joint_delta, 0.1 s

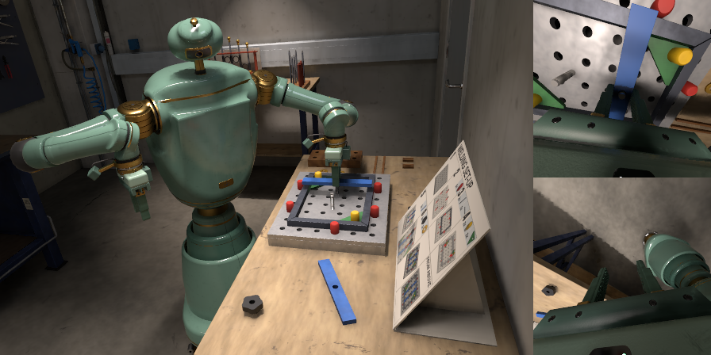R joints 88 84 -67 131 -126 122 96, 366 -359 172, 1 0 -100, -100 1 -1, 50. L joints 70 45 -56 110 123 -136 -35, 481 228 90, 0 0 -100, -61 79 0, 30. Torso joints 259. Base. Camera 1358 -591 674, -77 49 -42, 57 81 -10

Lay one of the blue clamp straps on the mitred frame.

R500501500501500499500500 L492499503499491504494490
